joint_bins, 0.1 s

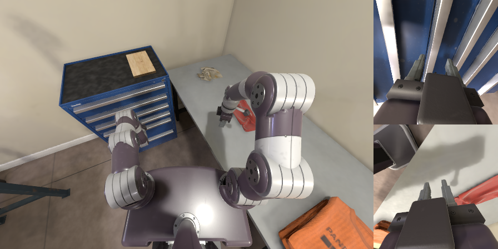R joints 2 2 41 95 -1 41 -80, 405 -202 924, -1 -1 -100, 98 -20 0, 30. L joints 19 93 3 89 5 -84 -87, 565 385 703, 89 41 -20, -16 -13 -98, 55. Torso joints 658. Base. Head 0 57. Camera 12 1 1520, 54 0 -84, 0 -100 0

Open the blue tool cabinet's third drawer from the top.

128 128 128 128 128 128 128 81 128 130 128 126 129 123 126 148 128 128 128 128 128 128
